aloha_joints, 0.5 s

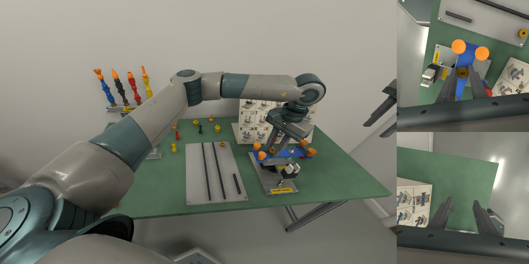R joints 99 33 -84 48 88 -103 -106, 773 -395 241, 0 0 -100, -86 -51 0, 50. L joints 93 7 -86 89 -88 95 -132, 582 -74 152, 0 0 -100, 56 83 0, 27. Torso joints 697. Base. Head 26 42. Camera 133 35 578, 66 33 -67, 44 -90 0
[1.617, 0.114, -1.493, 1.547, -1.532, 1.651, -2.303, 0.21, 1.732, 0.579, -1.462, 0.835, 1.537, -1.802, -1.847, 0.39, 0.697, 0.000, 0.000, 0.000, 0.453, 0.733]

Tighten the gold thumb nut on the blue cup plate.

[1.611, 0.114, -1.485, 1.547, -1.536, 1.660, -2.884, 0.33, 1.732, 0.578, -1.462, 0.834, 1.536, -1.802, -1.847, 0.39, 0.697, 0.000, 0.000, 0.000, 0.452, 0.733]
